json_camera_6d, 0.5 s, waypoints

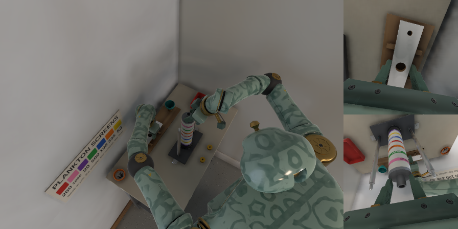R 77 4 912, -44 24 87, -52 72 -46, 40. L -115 106 1154, 1 54 84, -85 -43 29, 43. Base. Camera 1051, -1 -55 -83
{"right": {"position": [0.077, 0.004, 0.912], "rotation": [0.730, 0.657, 0.189, -0.523, 0.715, -0.464], "gripper": 0.040}, "left": {"position": [-0.115, 0.106, 1.154], "rotation": [-0.522, 0.718, -0.460, -0.853, -0.433, 0.293], "gripper": 0.043}, "base": [0.000, 0.000, 0.000]}

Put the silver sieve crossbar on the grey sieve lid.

{"right": {"position": [0.054, -0.034, 0.897], "rotation": [0.771, 0.623, 0.130, -0.504, 0.722, -0.473], "gripper": 0.040}, "left": {"position": [-0.106, 0.080, 1.102], "rotation": [-0.530, 0.714, -0.456, -0.848, -0.440, 0.296], "gripper": 0.036}, "base": [0.000, 0.000, 0.000]}
